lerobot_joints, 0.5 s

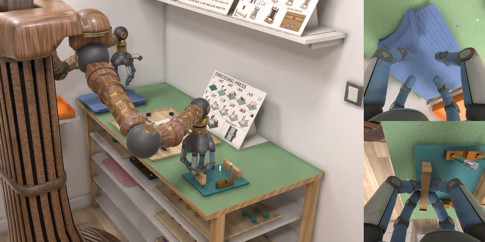R joints 103 70 -110 129 62 -88 84, 403 -485 67, 0 0 -100, 58 -82 0, 18, tips 0 -20 177, 19 5 176, 4 18 177, -18 -5 176. L joints 62 48 -58 93 45 -115 98, 665 507 137, 0 0 -100, 0 -100 0, 70, tips 0 45 179, 45 0 179, 0 -45 179, -45 0 179. Torso joints 372. Base. Camera -706 -1751 1030, 57 71 -40, 78 -62 1
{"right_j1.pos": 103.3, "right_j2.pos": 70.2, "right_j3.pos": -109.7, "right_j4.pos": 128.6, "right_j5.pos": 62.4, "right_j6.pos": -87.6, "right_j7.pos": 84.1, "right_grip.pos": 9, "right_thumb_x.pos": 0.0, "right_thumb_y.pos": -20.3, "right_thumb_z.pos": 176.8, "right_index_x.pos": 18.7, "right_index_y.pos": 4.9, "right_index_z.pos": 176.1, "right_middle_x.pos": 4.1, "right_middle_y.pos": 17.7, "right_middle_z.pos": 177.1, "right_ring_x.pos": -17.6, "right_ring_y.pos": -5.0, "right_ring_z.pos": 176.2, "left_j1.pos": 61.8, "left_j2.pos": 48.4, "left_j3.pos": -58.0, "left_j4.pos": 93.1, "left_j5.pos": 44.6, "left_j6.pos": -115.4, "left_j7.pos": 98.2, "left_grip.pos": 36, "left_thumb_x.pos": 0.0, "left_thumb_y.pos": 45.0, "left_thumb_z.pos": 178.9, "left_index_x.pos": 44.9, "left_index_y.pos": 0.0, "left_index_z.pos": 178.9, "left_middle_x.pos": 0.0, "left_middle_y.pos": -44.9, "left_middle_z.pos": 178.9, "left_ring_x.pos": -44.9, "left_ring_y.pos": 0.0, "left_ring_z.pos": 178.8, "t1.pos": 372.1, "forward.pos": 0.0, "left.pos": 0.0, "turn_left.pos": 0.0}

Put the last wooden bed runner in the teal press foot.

{"right_j1.pos": 102.4, "right_j2.pos": 72.1, "right_j3.pos": -112.5, "right_j4.pos": 128.0, "right_j5.pos": 61.5, "right_j6.pos": -84.2, "right_j7.pos": 82.0, "right_grip.pos": 2, "right_thumb_x.pos": 2.0, "right_thumb_y.pos": -7.3, "right_thumb_z.pos": 169.4, "right_index_x.pos": 4.8, "right_index_y.pos": -11.1, "right_index_z.pos": 168.1, "right_middle_x.pos": -10.5, "right_middle_y.pos": 2.6, "right_middle_z.pos": 168.0, "right_ring_x.pos": -4.5, "right_ring_y.pos": 10.0, "right_ring_z.pos": 169.0, "left_j1.pos": 61.8, "left_j2.pos": 48.5, "left_j3.pos": -58.0, "left_j4.pos": 93.1, "left_j5.pos": 44.6, "left_j6.pos": -115.4, "left_j7.pos": 98.2, "left_grip.pos": 36, "left_thumb_x.pos": 0.0, "left_thumb_y.pos": 44.9, "left_thumb_z.pos": 179.2, "left_index_x.pos": 44.6, "left_index_y.pos": 0.0, "left_index_z.pos": 179.3, "left_middle_x.pos": 0.0, "left_middle_y.pos": -44.6, "left_middle_z.pos": 179.3, "left_ring_x.pos": -44.6, "left_ring_y.pos": 0.0, "left_ring_z.pos": 179.3, "t1.pos": 371.9, "forward.pos": -0.1, "left.pos": 0.0, "turn_left.pos": 0.0}
